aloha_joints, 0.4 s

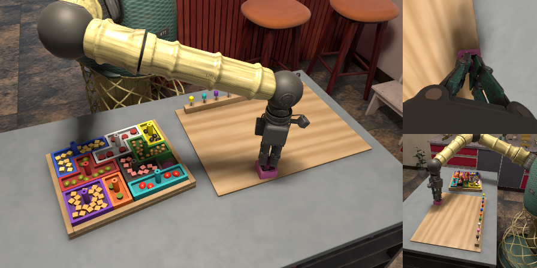R joints 114 34 57 88 -69 -73 10, 839 -189 66, 0 0 -100, 57 -82 0, 9. Torso joints 558. Base. Camera 1127 -778 748, -49 53 -69, 73 69 2
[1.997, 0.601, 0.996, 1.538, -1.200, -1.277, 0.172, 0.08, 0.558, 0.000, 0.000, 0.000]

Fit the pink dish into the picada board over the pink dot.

[2.029, 0.607, 0.995, 1.542, -1.178, -1.301, 0.164, 0.05, 0.558, 0.000, 0.000, 0.000]
